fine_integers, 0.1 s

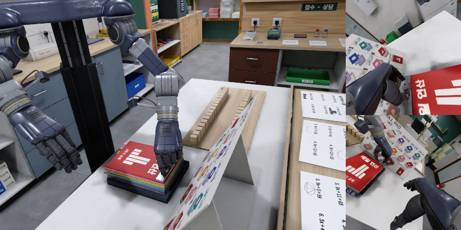R 604 -78 201, 1 0 -100, 73 69 0, 96, tips 15 -12 123, 21 106 124, 4 106 125, -13 107 122, -28 104 102. L 627 182 88, 0 0 -100, -92 40 0, 17, tips 14 -25 124, 15 -70 126, 7 -45 63, -10 -43 56, -22 -42 51. Base. Camera 1156 34 562, -83 29 -48, 36 93 -6
60442,-7820,20116,12374,28799,21,9600,1496,-1205,12306,2110,10566,12423,395,10634,12532,-1254,10670,12162,-2815,10437,10222,62725,18155,8823,17225,-26255,-45,1717,1358,-2540,12381,1464,-6976,12594,690,-4539,6303,-1017,-4284,5608,-2202,-4186,5105,0,0,0

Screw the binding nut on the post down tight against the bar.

60457,-7847,20110,12375,28792,9,9600,1492,-1200,12307,2113,10562,12425,393,10631,12533,-1256,10666,12164,-2816,10434,10224,62806,18048,8807,22722,-21637,-46,1744,1375,-2548,12387,1465,-6963,12590,640,-4439,6803,-1017,-4134,6008,-2152,-4086,5455,-11,6,1
